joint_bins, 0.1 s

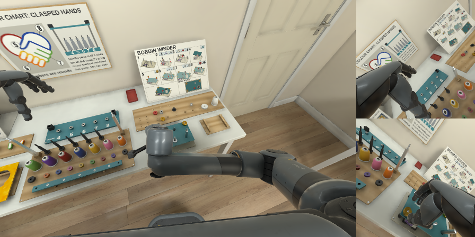R joints 34 25 -72 118 4 -88 72, 430 69 97, 1 0 -100, 97 24 1, 34, tips 17 22 124, 26 72 125, 6 72 124, -13 41 66. L joints 3 58 22 131 59 -96 24, 479 400 325, 0 1 -100, -100 -1 0, 96, tips 17 13 122, 29 -106 123, 6 -107 125, -18 -107 121. Torso joints 704. Base. Head -5 52. Camera 124 -6 646, 61 -5 -79, -9 -100 0

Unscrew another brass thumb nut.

126 128 126 126 125 131 129 90 128 128 128 128 128 128 128 128 128 128 128 128 128 128 129 128 128 128 128 255 128 128 128 128 128 128 128 128 128 128 128 128 128 128 128 128 128 128
